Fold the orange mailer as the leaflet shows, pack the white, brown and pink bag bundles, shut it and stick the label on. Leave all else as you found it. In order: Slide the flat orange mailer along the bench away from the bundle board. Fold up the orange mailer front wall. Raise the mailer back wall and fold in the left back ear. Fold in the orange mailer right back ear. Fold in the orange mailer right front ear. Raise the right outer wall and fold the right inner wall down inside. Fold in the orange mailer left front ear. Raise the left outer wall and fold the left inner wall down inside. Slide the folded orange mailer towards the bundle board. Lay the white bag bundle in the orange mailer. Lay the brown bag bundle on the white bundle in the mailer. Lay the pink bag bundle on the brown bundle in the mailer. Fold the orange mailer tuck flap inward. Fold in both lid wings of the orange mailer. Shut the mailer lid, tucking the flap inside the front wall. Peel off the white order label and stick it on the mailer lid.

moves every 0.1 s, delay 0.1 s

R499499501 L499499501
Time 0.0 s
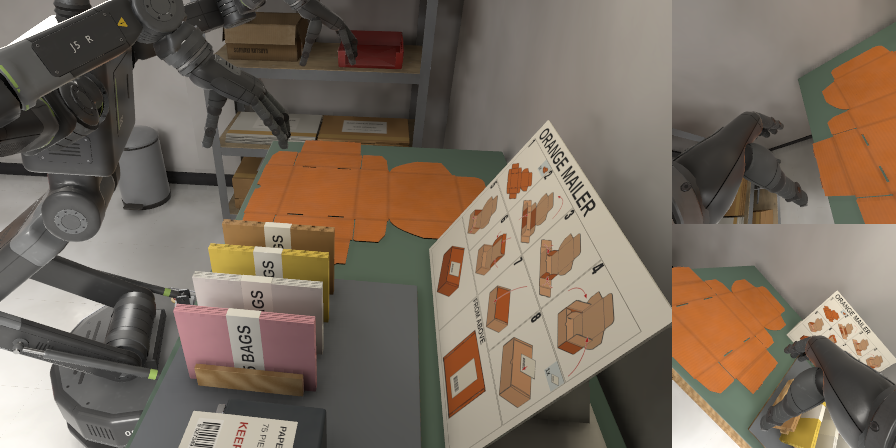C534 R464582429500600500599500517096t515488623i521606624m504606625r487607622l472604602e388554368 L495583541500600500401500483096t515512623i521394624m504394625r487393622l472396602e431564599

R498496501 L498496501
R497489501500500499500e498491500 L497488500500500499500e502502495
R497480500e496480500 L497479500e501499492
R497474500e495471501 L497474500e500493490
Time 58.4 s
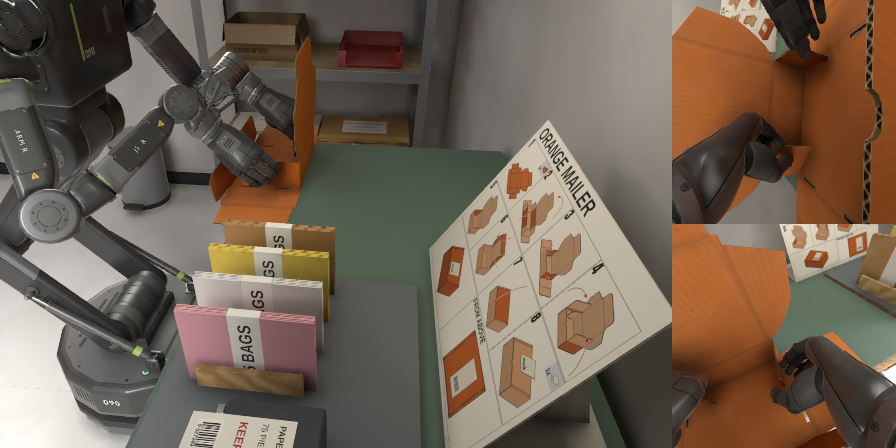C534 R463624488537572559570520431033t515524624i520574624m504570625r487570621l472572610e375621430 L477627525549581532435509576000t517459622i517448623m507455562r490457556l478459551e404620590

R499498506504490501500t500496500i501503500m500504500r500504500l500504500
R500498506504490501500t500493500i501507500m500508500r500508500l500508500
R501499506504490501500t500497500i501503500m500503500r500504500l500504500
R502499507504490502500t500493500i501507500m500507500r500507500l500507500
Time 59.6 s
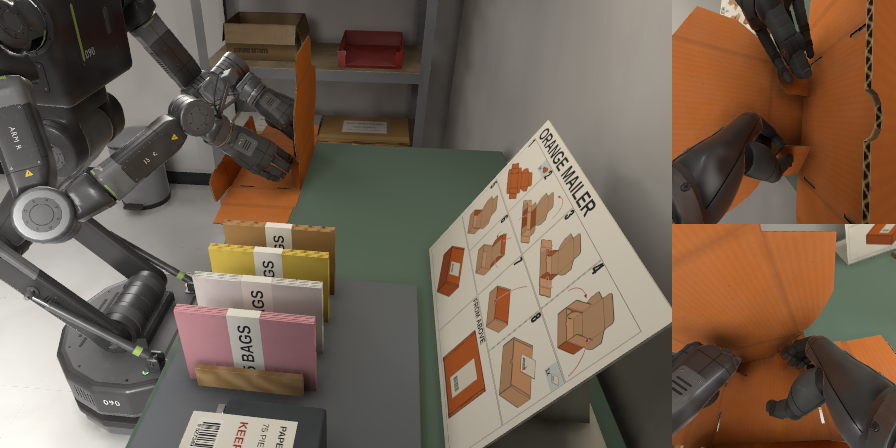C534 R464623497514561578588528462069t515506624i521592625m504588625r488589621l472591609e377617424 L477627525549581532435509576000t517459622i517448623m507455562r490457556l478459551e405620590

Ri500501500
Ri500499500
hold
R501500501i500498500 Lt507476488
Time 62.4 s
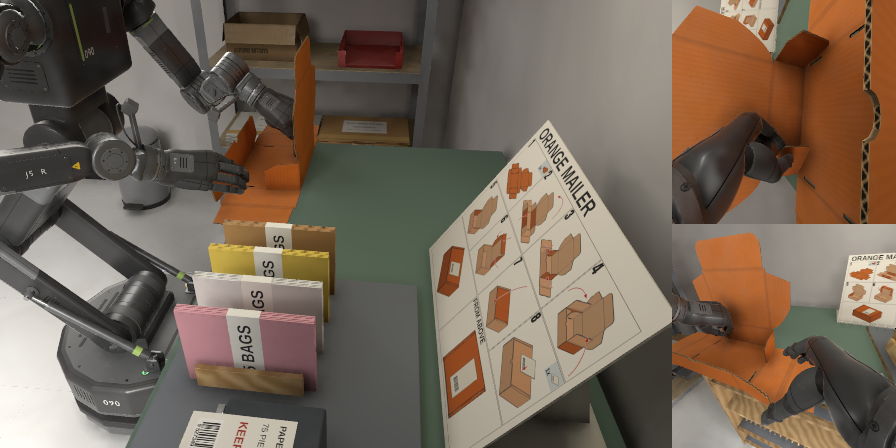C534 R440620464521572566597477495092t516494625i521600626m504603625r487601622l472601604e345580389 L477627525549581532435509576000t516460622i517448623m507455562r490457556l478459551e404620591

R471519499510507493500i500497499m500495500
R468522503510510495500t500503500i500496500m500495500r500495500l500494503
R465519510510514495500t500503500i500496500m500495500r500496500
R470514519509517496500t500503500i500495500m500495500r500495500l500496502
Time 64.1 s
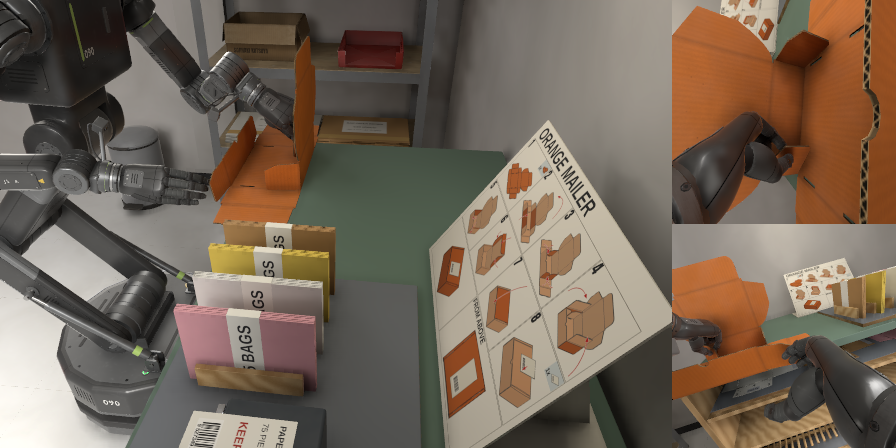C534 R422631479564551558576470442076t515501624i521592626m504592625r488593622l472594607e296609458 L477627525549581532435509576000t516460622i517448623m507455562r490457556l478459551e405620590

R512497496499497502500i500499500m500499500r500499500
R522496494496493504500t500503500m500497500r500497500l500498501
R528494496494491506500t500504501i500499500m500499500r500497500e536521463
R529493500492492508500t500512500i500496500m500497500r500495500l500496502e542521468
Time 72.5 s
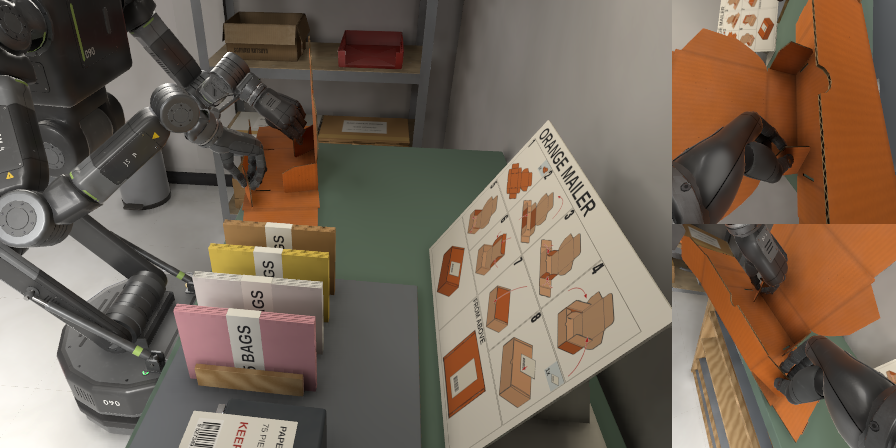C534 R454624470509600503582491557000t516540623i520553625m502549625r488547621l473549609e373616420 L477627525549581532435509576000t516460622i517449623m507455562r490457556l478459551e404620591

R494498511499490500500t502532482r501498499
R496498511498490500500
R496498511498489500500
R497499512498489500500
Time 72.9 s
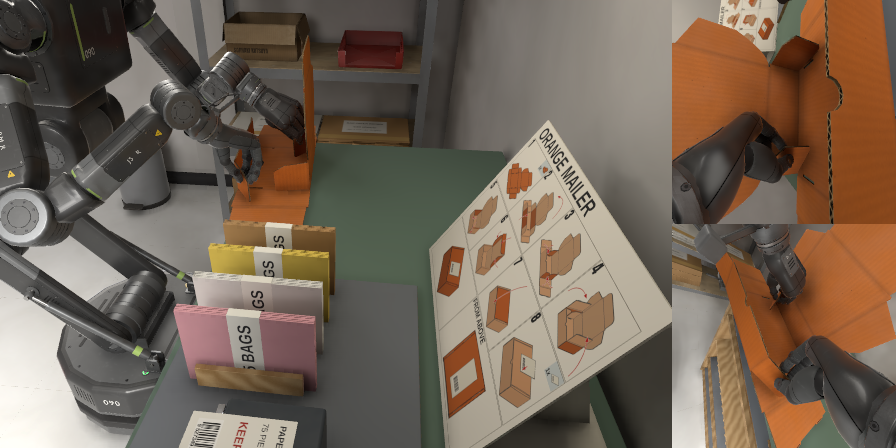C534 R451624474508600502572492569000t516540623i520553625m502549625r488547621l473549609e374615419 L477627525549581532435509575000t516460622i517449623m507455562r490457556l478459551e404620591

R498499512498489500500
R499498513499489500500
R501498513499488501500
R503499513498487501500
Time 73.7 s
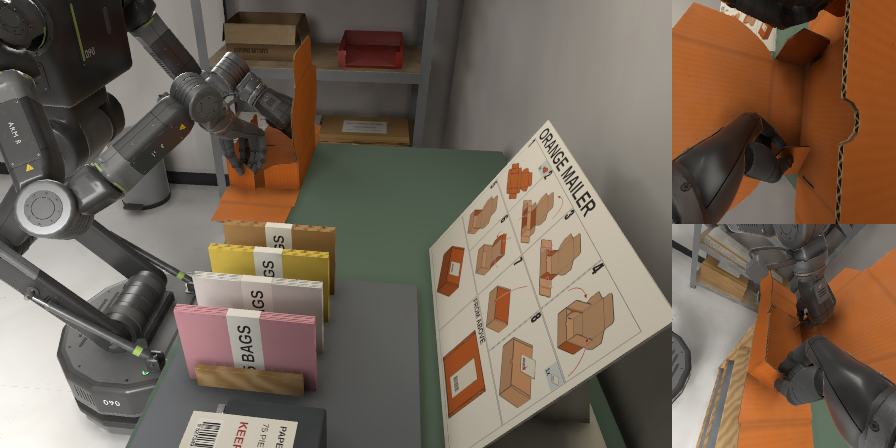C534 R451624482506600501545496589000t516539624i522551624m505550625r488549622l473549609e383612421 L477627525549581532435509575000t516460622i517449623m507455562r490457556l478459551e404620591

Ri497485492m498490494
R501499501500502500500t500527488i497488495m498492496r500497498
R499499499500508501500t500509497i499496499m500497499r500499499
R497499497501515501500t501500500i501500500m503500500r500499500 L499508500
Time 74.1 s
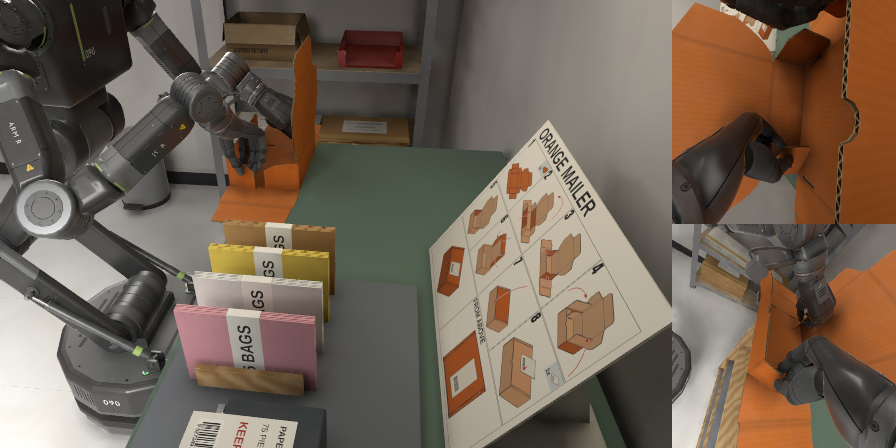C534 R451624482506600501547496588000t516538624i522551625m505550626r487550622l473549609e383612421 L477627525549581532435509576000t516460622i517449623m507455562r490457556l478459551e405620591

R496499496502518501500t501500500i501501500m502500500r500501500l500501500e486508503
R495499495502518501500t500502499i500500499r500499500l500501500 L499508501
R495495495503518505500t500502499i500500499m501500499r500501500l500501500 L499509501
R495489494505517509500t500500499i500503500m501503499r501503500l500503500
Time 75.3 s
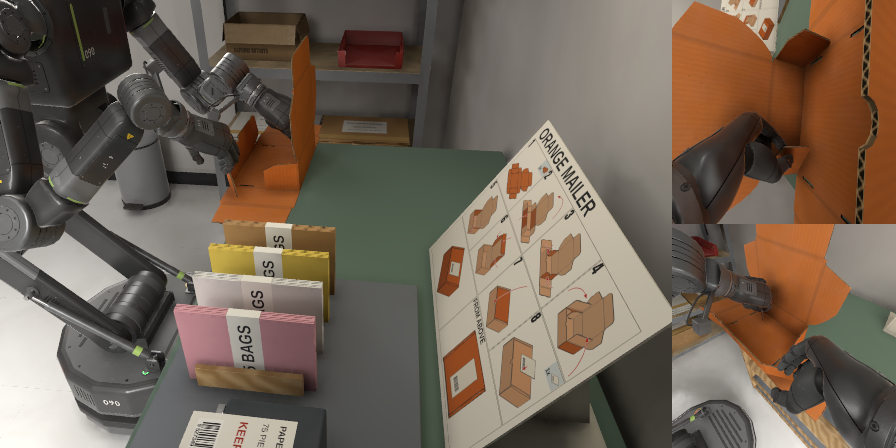C534 R436614473481586548596505529027t515525624i521567625m505567625r488568622l472568610e366619423 L477627525550581532435510575000t516460622i517449623m507455562r490457556l478459551e404620591

R485510496516520500500t500493500i500508500m500507500r500507500l500508500
R492516502512522494500t500498500i500503500m500503500r500502500l500502500
R495521507509523490500t500493500i500507500m500507500r500507500l500507500e439513558
R497524510508524488500t500497500i500502500m500502500r500503500l500502500e436504561
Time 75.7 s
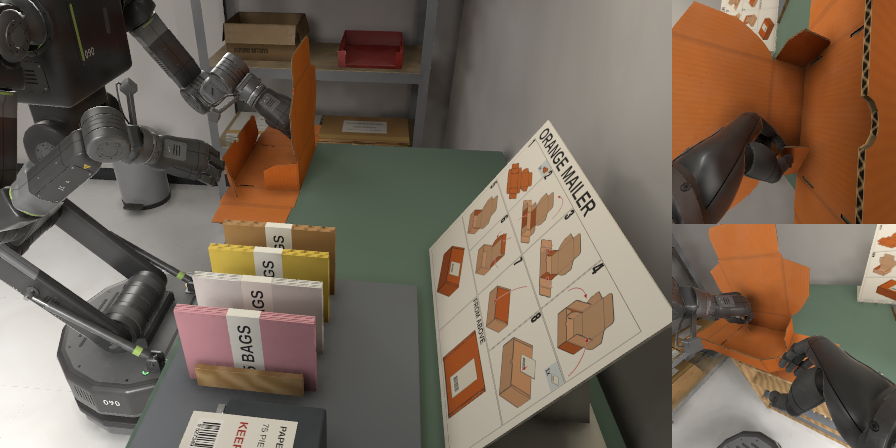C534 R430618472503572569600498498038t515520624i521573625m504573625r488573622l472575610e342625433 L477627525550581532435510575000t516460622i517449623m507455562r490457556l478459551e404620591

R498525511507525488500t500492500i500507500m500507500r500507500l500507500e436490549
R498523510506523489500t500489500i500510500m500511500r500511500l500511499e444482536 L500510500
R499514506504515493500t500489500i500511500m500512500r500511500l501509500e467487522
Rm500507500
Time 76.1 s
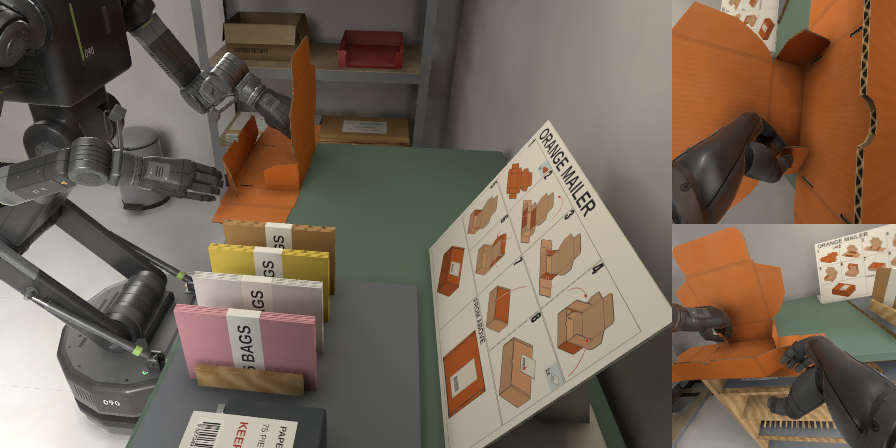C534 R430628476538562569592484464059t515510624i521583625m504584625r488584622l472587609e316623455 L477627525550581532435510576000t516460622i517449623m507455562r490457556l478459551e404620591

hold
Rl500502499
hold
R503500502499500499500t500501500l499501500
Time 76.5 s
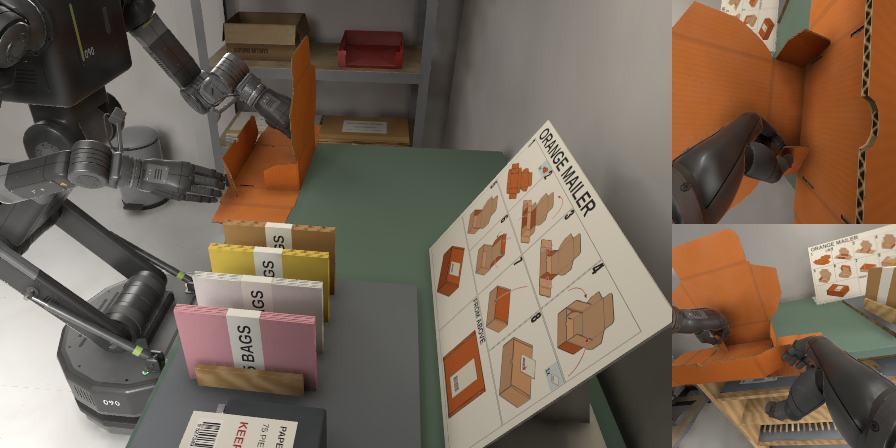C534 R430628476540561569591483462068t515505624i521588625m504588625r488588622l473589609e313622457 L477627525550581532435510575000t516460622i517449623m507455562r490457556l478459551e404620591

R511499506494502499500e507505509
R519498510490504499500t500503500i500497500m500497500r500498500l500497501e517510515
R522496513488502500500t500506500m500498500e524512509
R520496514489498503500t501513500i500493500m500496500r500495500l500496500e530513498
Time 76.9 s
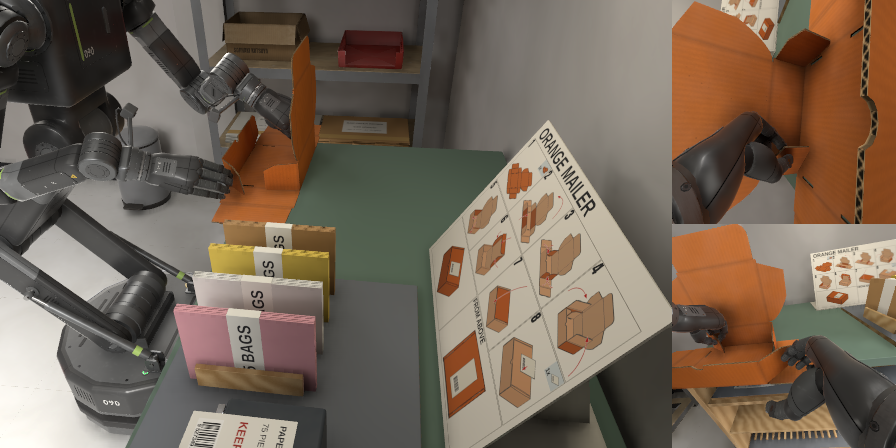C534 R435628479543567561589478461065t515507624i521586625m504587625r488587622l472588609e317624461 L477627525550581532435510575000t516460622i517449623m507455562r490457556l478459551e404620591

R518495513490496504500t501523498i500488500m500493499e532511488
R515496513490494504500t501523496i500487499m500491499r500495500l500496500e532509482
R512497513490493504500t501517497i500489499m500491499e531506477
R509498513491493503500t499488502i500502501m500498501r500495500l500496500e528503476
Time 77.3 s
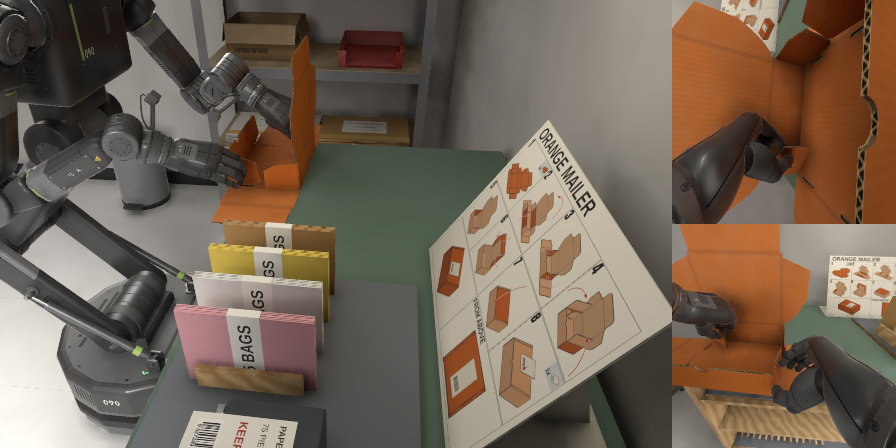C534 R442626485536578552593477471030t515530622i521574625m504578625r488582622l472584609e331629457 L477627525550581532435510575000t516460622i517449623m507455562r490457556l478459551e404620591

R507499512492491501500t500482503i500506501m500501501e522501478
R506501511493489499500i501505501m500499501r500495500l500496500
R505501509493487498500t500496500m500498500l500497500
R504501508493486497500t500504500i501497500m500497500l500499500
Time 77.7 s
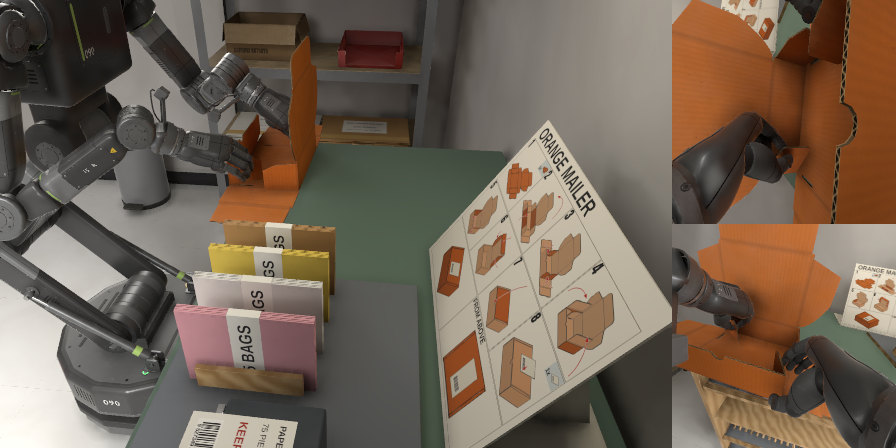C534 R444627489529584546596475487046t515515625i521577626m504576626r488577622l472579610e341630447 L477627525550581532435510575000t515460622i517449623m507455562r490457556l478459551e404620591

R503501507492483497500i500497499m500499499r500498500l500497500
R502500506492480498500t501512498i500493499m500497499r500494500l500494500
R501500505493480498500t502521495i499489498m500495499
R501499505495483498500t503531490i499484496m500492498
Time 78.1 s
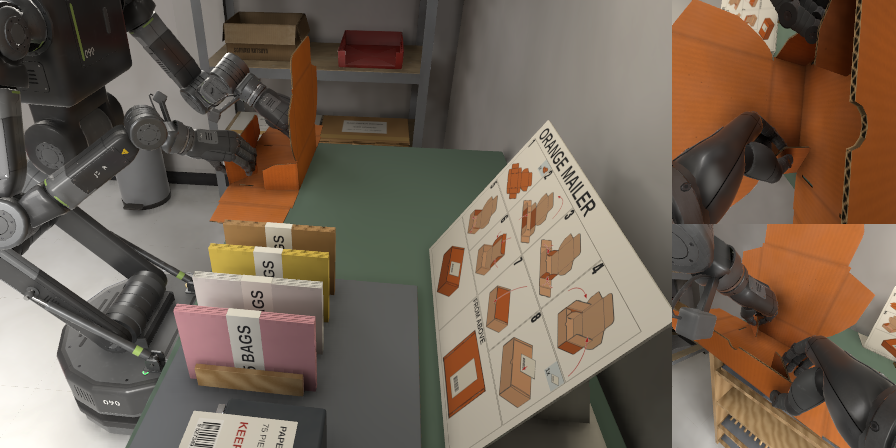C534 R444627492520588542594471516036t515522624i521572625m504573625r488572622l472574610e349627435 L477627525550581532435510575000t515460622i517449623m507455562r490457556l478459551e404620591

R500498505498486497500t503531489i499484496m500493498
R500498506499488497500t502525490i500484495m500490497r500499500l500498500
R500498506500488498500t501516494i500485496m500492499r500493500l500493500
R500498507500489498500t500515495r500492500l500492500
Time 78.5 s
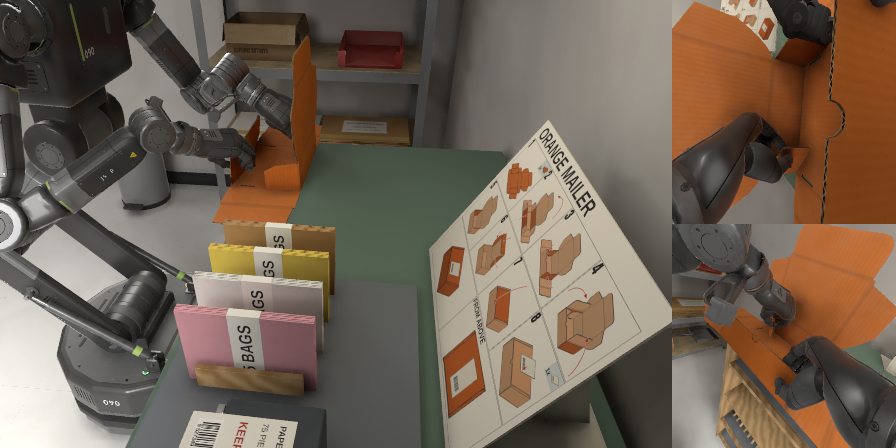C534 R443627494515590542588469536008t518539620i520563623m504562622r488569622l472571610e355622426 L477627525550580532435510575000t515460622i517449623m507455562r490457556l478459551e404620591

R501498506500493498500t498513496i501489497r500493499l500493500
R502499504500499500500t497509497i501493498r500497500l500497500
R503500500499511502500t499504498i500498499m500501500r500502500l500502500 Li507530479
R504500497499521504500t499502499i499500500r500504501l500504500
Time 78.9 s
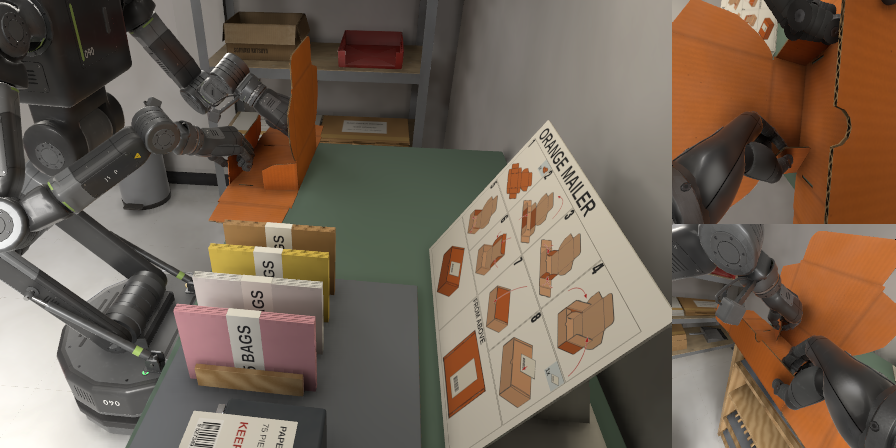C534 R443627494513590542585468541008t519537622i520561624m504559622r488561622l472563610e357620422 L477627525550580532435510575000t515460622i517449623m507455562r490457556l478459551e404620591

R505500495498526504500t499500499i500501500m500502500r500505500l500505500
R505500493498528505500t499501500i500500499m500501500r500502500l500502500
R504500491499528506500t499500500i500501500m500501500r500502500l500502500
R503500491500528507500t499499500i500503500m500503500r500503500l500503500
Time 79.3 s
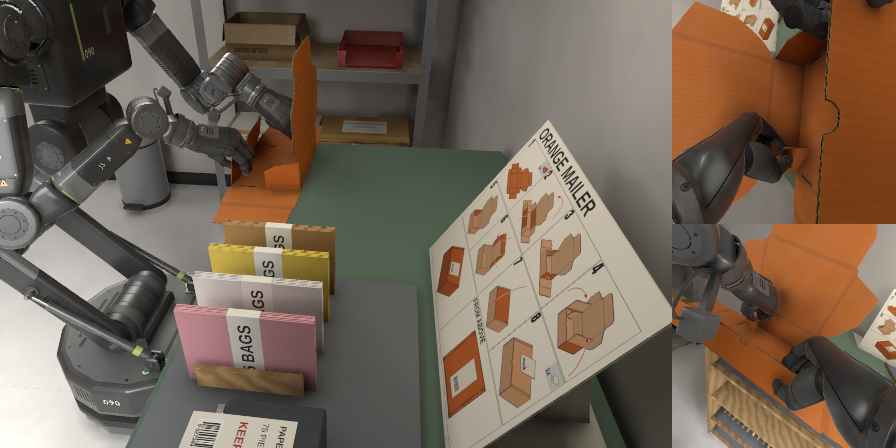C534 R445627492521592533597475507010t519536621i520562623m504560622r488566622l472568610e353627437 L477627525550581532435510576000t515460622i517449623m507455562r490457556l478459551e404620591

R503500492500528508500t498489501i500510501m500510501r500510500l500510500e506509534
R502499492501527508500t497491502i501504501m500505502r500504500l500503500e516504518
R498498487503524511500t496485502i501508501m500508502r500506500l500506500e521500504
R494498484504521513500t497483501i501509501m500510502r500507499l501507500e523498498
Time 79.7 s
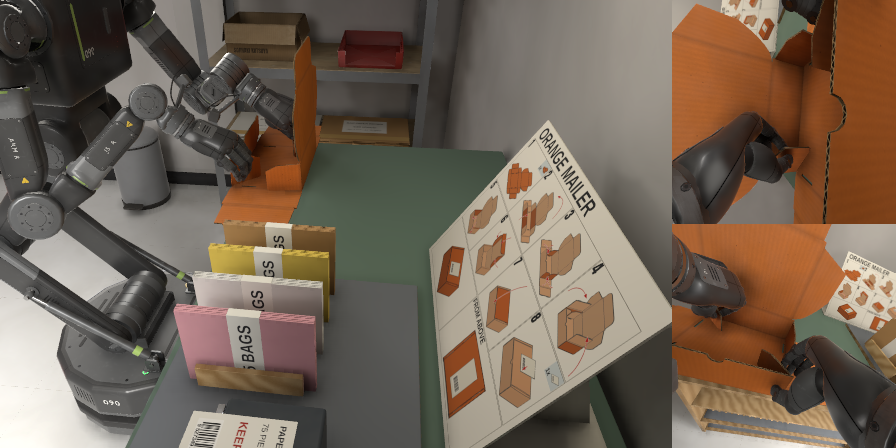C534 R445627488522594526593487467027t517526623i520569625m504568624r488573622l472574610e355631450 L477627525550581532435510576000t515460622i517449623m507455562r490457556l478459551e404620591

R496498489503513509500t499489501m500510501e516498497
R499499496t500496500r500503500
Lt508475489
R501500500t500501500
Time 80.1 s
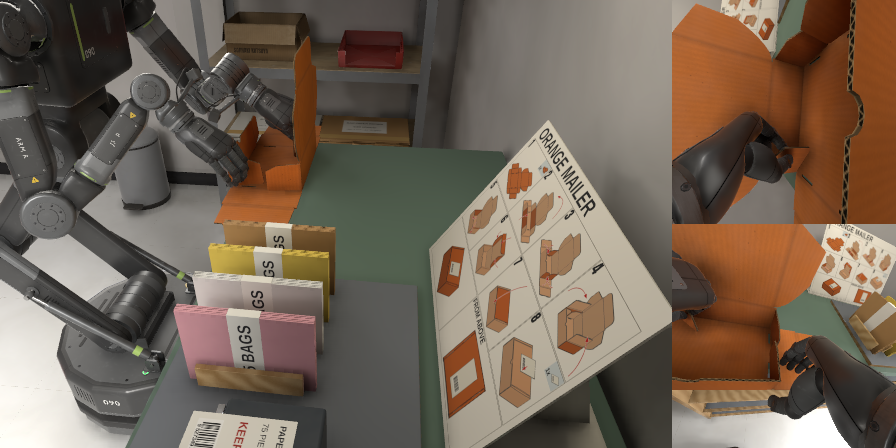C534 R443626484517595527588498452049t515514624i521578625m504578625r488579622l473582610e361630450 L477627525550581532435510576000t515460622i517449623m507455562r490457556l478459551e404620591

hold
hold
R498497492497494493500t500498500i500503500m500503500r500503500l500502499
R495495485495487486500
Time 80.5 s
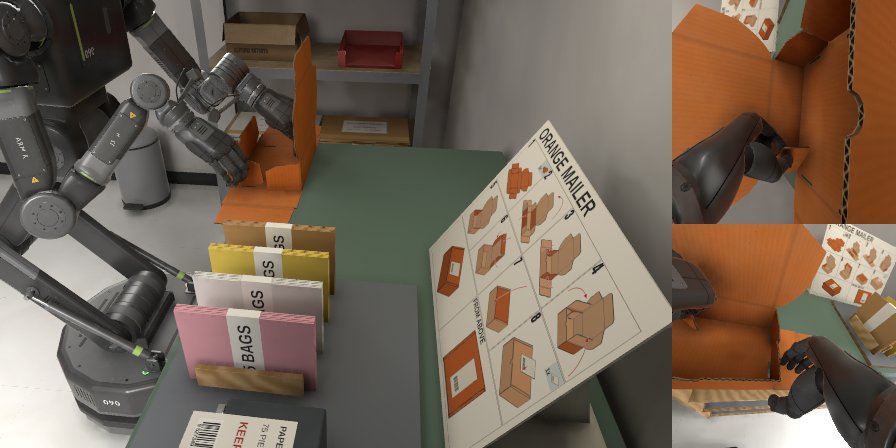C534 R443626483517595526588497453049t515514624i521578625m504579625r488579622l473582610e361630449 L477627525550581532435510576000t515460623i517449623m507455562r490457556l478459551e404620591

R493495483493483484500t500492500i500508500m500508500r500508500l500507500
R493496485492482483500t500498500i500502500m500502500r500502500l500502500
R491498486491481484500t500494500i500506500m500506500r500506500l500505499
R489500486490481485500t500498500i500502500m500502500r500502500l500501500
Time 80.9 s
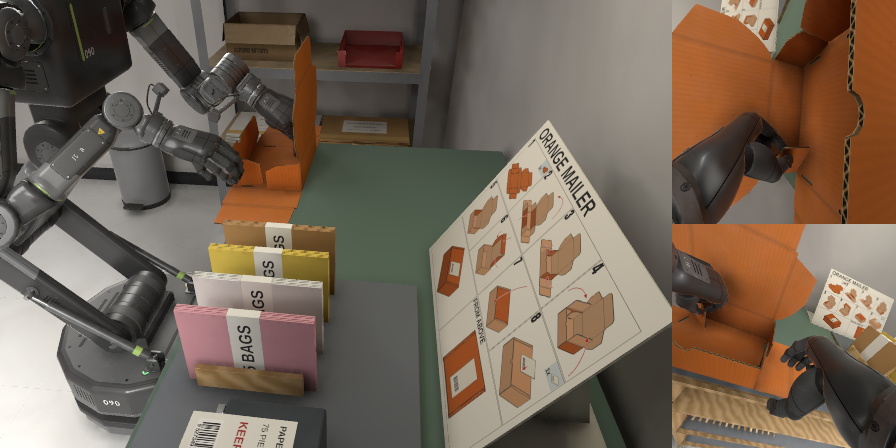C534 R440624476534591522593470479060t515510624i521584625m504584625r488585622l473586610e346625431 L477627525550581532435510576000t515460623i517449623m507455562r490457556l478459551e404620591

R487503485489480485500t500493500i500507500m500507500r500507500l500507498
R485506485490479486500t500498500i500502500m500502500r500502500l499504499
R484508484490479486500t500493500i500506500m500506500r500506500l499506498
R483509483491479485500t500497500i500502500m500502500r500502500l500503499
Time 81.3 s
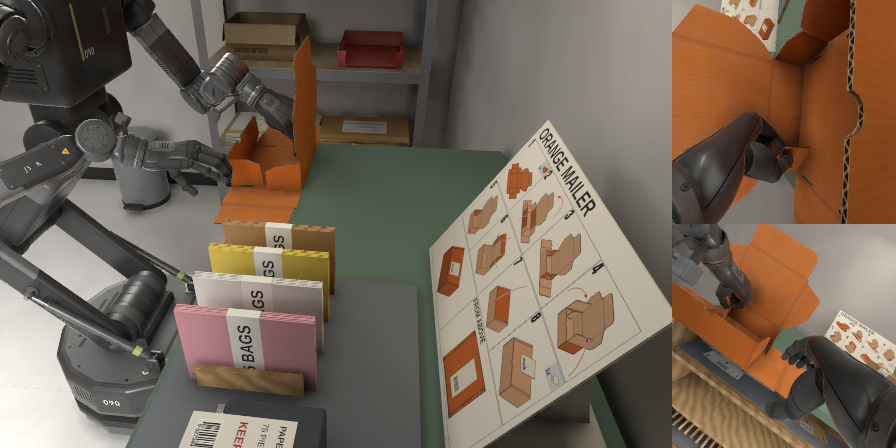C534 R434625469547586520585450513070t515504624i521590626m504590625r487590622l473591609e330607410 L477627525550581532435510576000t515460623i517449623m507455562r490457556l478459551e404620591

R480511482495480484500t500493500i500507500m500507500r500507499l500506497
R479513481499483482500t500497500i500503500m500503500r500502499l500502499
R483515483507493481500t500495500i500505500m500505500r500505500l500505498
R488517486514502481500m500503500 Lt509475488i507530480
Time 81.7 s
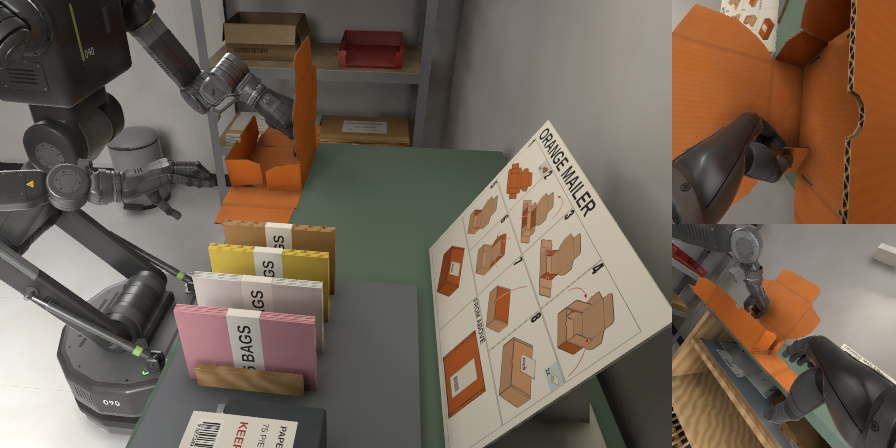C534 R426630461562573530563432537083t515498624i521596626m504596625r487596621l473594607e316591404 L477627525550581532435510576000t515460623i517449623m507455562r490457556l478459551e404620591

R494518491516508481500 L501510500501497503500
R499518495515512481500 L503510499501494503500
R503519498514514482500 L503510498501493503500
R505520499513515482500 L503509498501492503500e505499491
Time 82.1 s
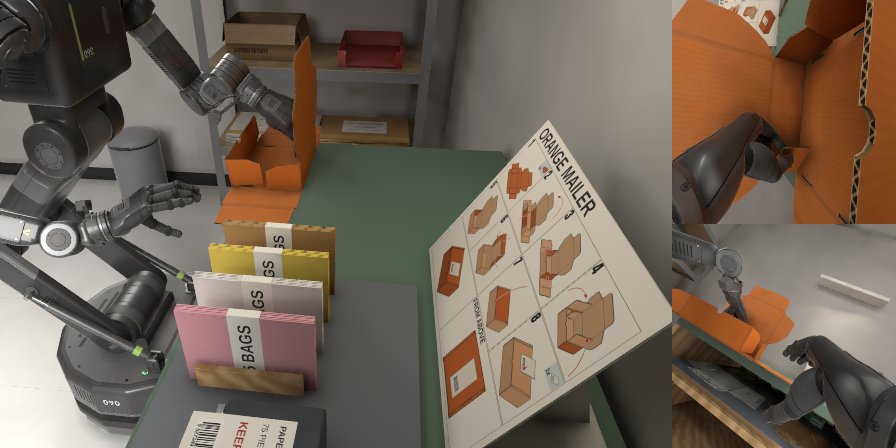C534 R423637457583544533543411511088t515495624i521599626m504598625r487599622l473599605e304607431 L478627525547581536431509572000t516460622i517449623m507455562r490457556l478459551e405621588

R505521500511517481500e518530556 L503509498501492503500e508496493
R506521501509518482500e525525543 L504509498502493503500e507496493
R506521501506519483500e530522532 L503509498502493503500e504498491
R506521500503520483500e535521525 L503509498501492503500
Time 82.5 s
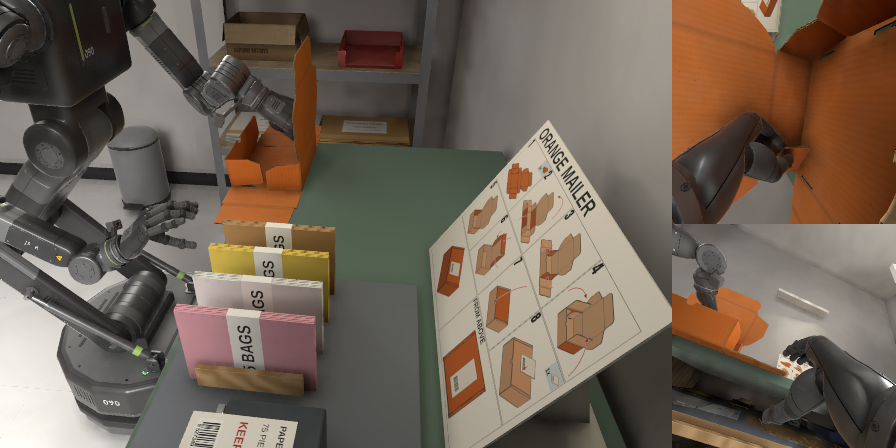C534 R426645456598515514517402488088t515495624i521599626m504598625r487599622l473599605e311620455 L479627524542581542423507563000t516460623i517449623m507455562r490457556l478459551e408619584

R507521500500521484500e541520521 L504509498501492502500
R510520500498521486500e545517514 L504509498501493502500
R517518499497515492500e543513503 L502509499501496503500
R522516497496507498500
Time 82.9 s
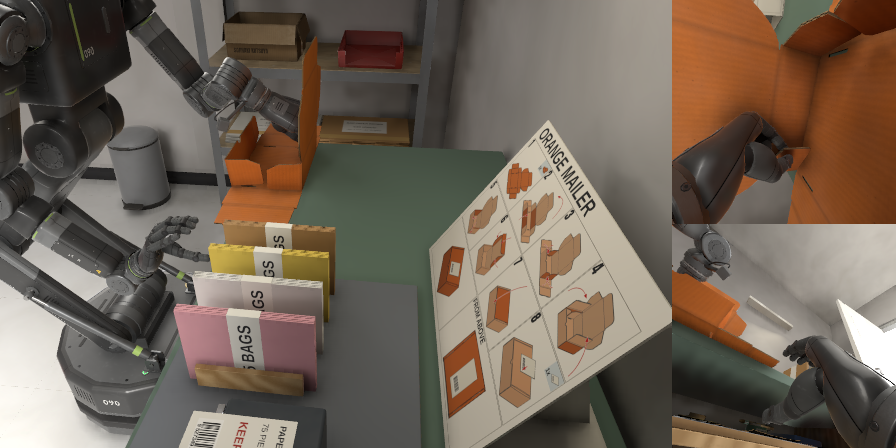C534 R429653455598492484489401487088t515495624i521599626m504598625r487599622l473599605e329629465 L480627523537580547417506555000t515460622i517449623m507455562r490457556l478459551e410618579

R516510498497502501500
hold
hold
hold
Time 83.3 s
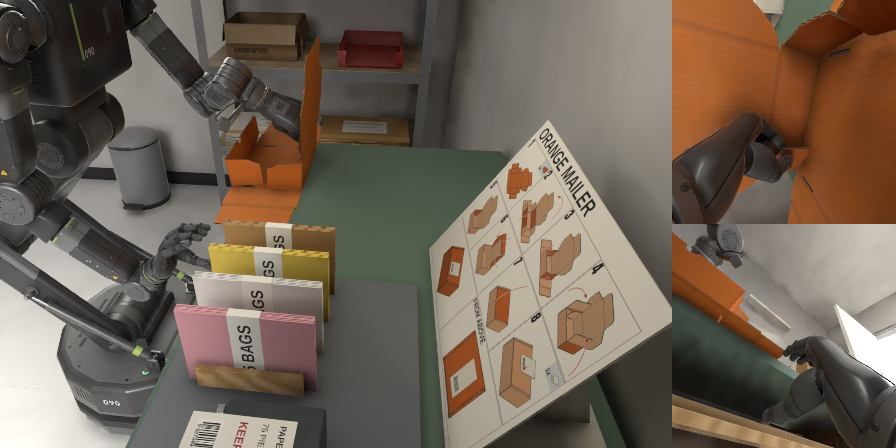C534 R434657454598491480489401491088t515495624i521599626m504598625r487599622l473599605e339631464 L480627523536581547416506555000t515460622i517449623m507455562r490457556l478459551e410618578

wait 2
R501500499
R501501499
hold
R502500499
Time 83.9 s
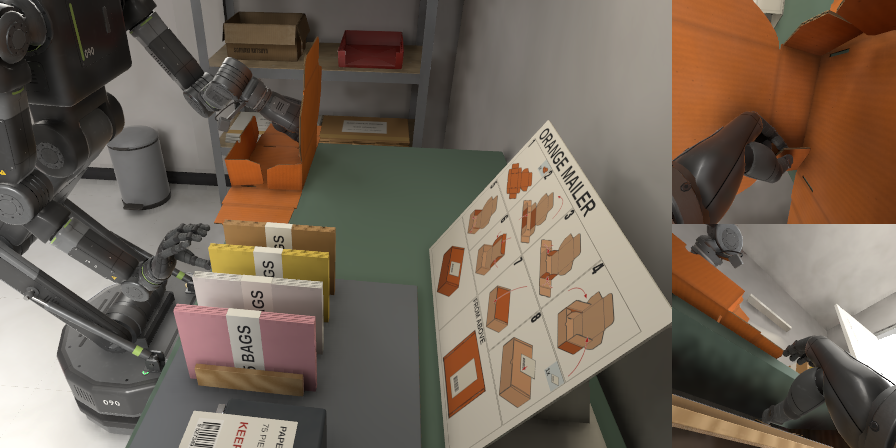C534 R434657454598491481489401491088t515495624i521599626m504598625r487599622l473599605e338631464 L480627523536580547416506555000t515460622i517449623m507455562r490457556l478459551e410618578

hold
hold
R509499499 L501510499
R517497499
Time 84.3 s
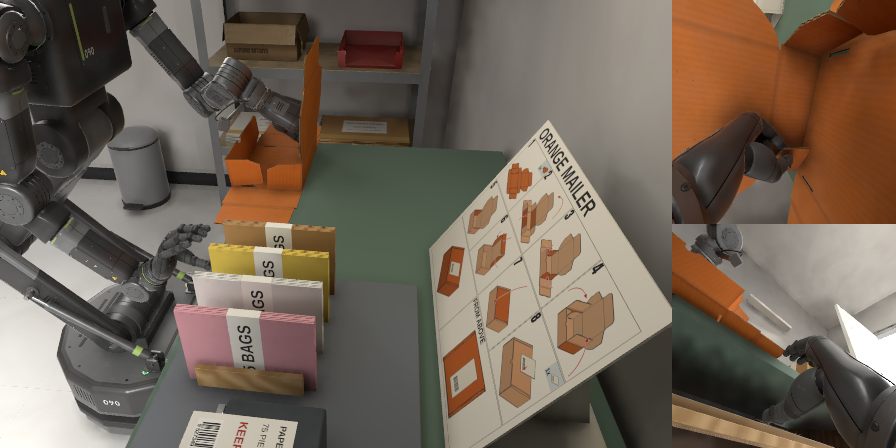C534 R434657454598491481489401491088t515495624i521599626m504598625r487599622l473599605e339631464 L480627523536580547416506555000t515460622i517449623m507455562r490457556l478459551e410618578

R519494498
R516490498
R509480498499498501500e488498487 L500510500
R503470499499495501500i500501500r500499500l499500500e476495475
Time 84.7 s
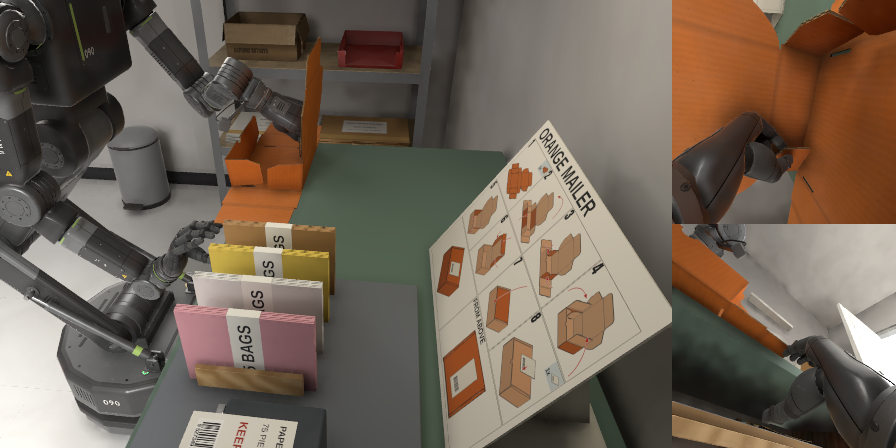C534 R441653453598491481489401491088t515495624i521599626m504598625r487599622l473599605e342632464 L481627523536581547416506554000t515460622i517449623m507456562r490457556l478459551e410618578

R500467502499493501500t500501500i500499500e476493469
R501466504499493501500t500503500i500499499m500497500r500498500l500499501e480492472 Lt510475487i507529480
R502467507499491501500t500504501i500501500m500499500r500498500
R503468510499489500500t500512501i500497500m500496500r500496500l500498501
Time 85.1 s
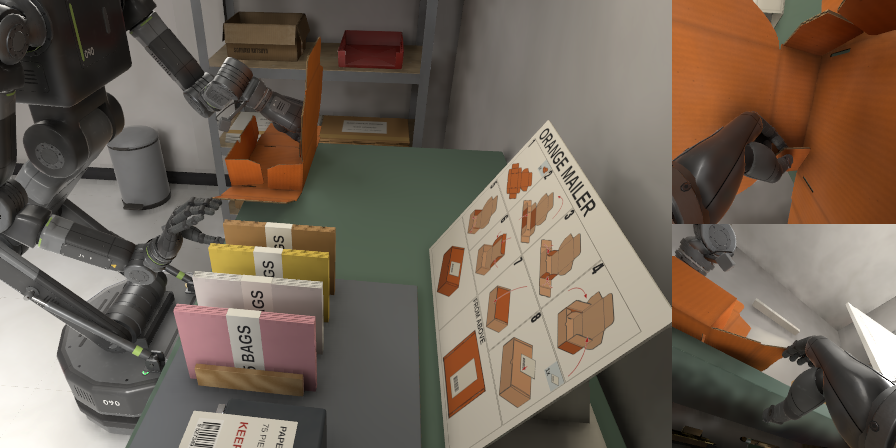C534 R441639454599493491492401492084t515497624i521595626m504597625r487598622l472597606e332629452 L481627523536580547416506554000t515460622i517449623m507456562r490457556l478459551e411618578

R505470514500489499500t501521501i500491501m500494500
R507473518501489498500t501521500i500490501m500493500r500497500l500497501
R510476520501490498500t501525497i500487500m500491500r500498500
R513478520499491500500t501515497i500491499m500493500
